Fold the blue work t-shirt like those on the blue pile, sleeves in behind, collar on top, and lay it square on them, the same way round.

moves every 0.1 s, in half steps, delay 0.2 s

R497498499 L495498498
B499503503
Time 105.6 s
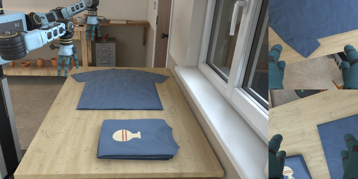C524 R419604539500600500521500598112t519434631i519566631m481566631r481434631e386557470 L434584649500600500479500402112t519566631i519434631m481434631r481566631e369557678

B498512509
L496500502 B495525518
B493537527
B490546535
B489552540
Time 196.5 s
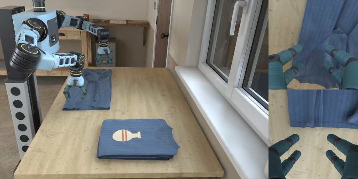C524 R425643533491600499599509514051t519466631i519534631m481534631r481466631e397569470 L449635654501600501407501463040t519528631i519472631m481472631r481528631e399573714

B488477499
hold
hold
hold
hold
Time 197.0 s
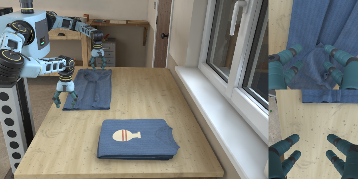C524 R418643519492600500599508513051t519466631i519534631m481534631r481466631e390570454 L442635640501600501407501463040t519528631i519472631m481472631r481528631e392573698

hold
hold
hold
hold
hold
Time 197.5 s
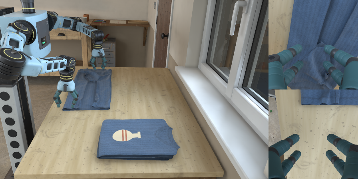C524 R418643520491600499599509513051t519466631i519534631m481534631r481466631e390569454 L443635641501600501407501463040t519528631i519472631m481472631r481528631e392573698

hold
hold
R497500504500496500500 L501498490500506500500
R500500509500490500500 L505498479500512500500t500501500
R502500515502486499500 L509500470500518500500
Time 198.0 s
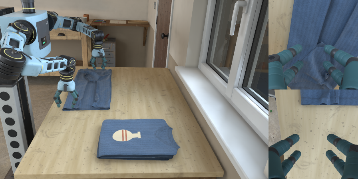C524 R418643520491600499599509513051t519466631i519534631m481534631r481466631e390569454 L443635641500600500407501463040t519528631i519472631m481472631r481528631e392573698

R503500519502484499500 L511500466500520500500t500501500i500499500m500499500r500501500
R502500520502482499500 L511500462500524500500
R500500521502480499500 L512498459500526500500t500501500r500502500
R499502523502478499500 L513500457500528500500i500499500m500499500r500501500
R499502523502478499500t500499500i500501500r500499500 L515500453500528500500t500502500i500498500m500498500r500502500
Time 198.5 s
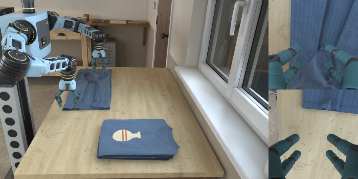C524 R419643523492600499597508522051t519466631i519534631m481534631r481466631e393571456 L445635636500600501403500474041t519529631i519471631m481471631r481529631e397575695

R500502525502478499500 L514500451500530500500t500501500r500501500
R500502525502476499500 L515500448499532498500t500502500r500502500
R498502526504474498500 L516502446499534498500t500501500r500501500
R498502526504472498500t500499500m500501500 L515502444499534498500t500502500i500498500m500498500r500502500
R497502527504472498500 L515502441500536500500t500501500
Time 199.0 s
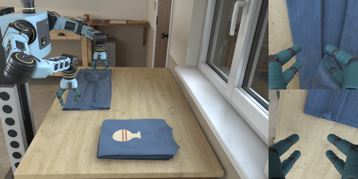C524 R420644528492600499592507539052t519466631i519534631m481534631r481466631e397574458 L448636625500600501400500497045t519531631i519470631m481470631r481530631e405578689

R497502527502472499500i500501500r500499500 L515502441500538500500t500502500i500498500m500498500r500502500
R497502527502470499500m500501500 L516502438500540500500t500501500
R497502527502470499500t500499500 L515502437500540500500t500502500i500498500m500498500r500502500
R497504527504468498500i500501500m500501500r500499500 L517502436499540498500t500501500e541500450
R496504525504468498500m500501500 L517502436499540498500t500502500i500498500m500498500r500502500
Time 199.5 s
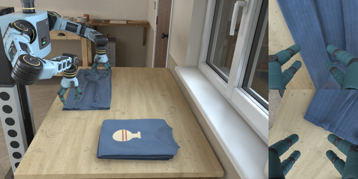C524 R419645534494600499582506558054t519465631i519535631m481535631r481465631e402577461 L452636612500600501403500524049t519533631i519468631m481468631r481532631e413581680

R495504523504468498500 L514504435497542499500
R495504523504468498500i500501500m500501500r500499500 L514504435498542501500i500498500m500498500r500502500
R493504524502468499500 L513506436500542500500
R492504523502468499500 L513506436500542500500t500501500
R492504523501468497500 L513506436499542498500
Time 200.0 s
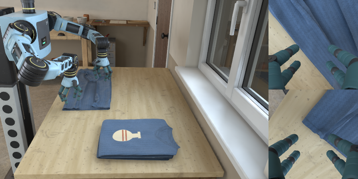C524 R419646539495600500566504575055t519464631i519536631m481535631r481464631e406580465 L455637599500600500414500552053t519535631i519466631m481466631r481535631e421581669

R491504521501468497500t500499500i500501500m500501500r500499500e519502514 L513506436499542498500t500501500i500499500m500499500r500501500
R489504522501468497500 L511510437499542498500
R488504520501468497500 L510512440499540498500t500501500i500499500m500499500r500501500
R487506518502468499500 L510516440500540500500i500499500m500499500
R487506518502470499500t500499500i500501500m500501500r500499500 L509516442500538500500t500501500m500499500r500501500
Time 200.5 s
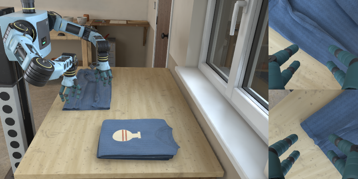C524 R418647543496600499549502587056t519464631i519536631m481536631r481464631e410581468 L458639587500600501432500573055t519536631i519465631m481465631r481535631e426582656

R487506518502470499500 L507518443499538498500i500499500m500499500
R486506517501472497500 L507518446497536499500t500501500i500499500m500499500r500501500
R486506517501472497500 L508518448497536499500r500501500
R485506515501474497500m500501500 L507518450499534498500i500499500m500499500
R485506515502476499500 L506518453499532498500i500499500r500501500
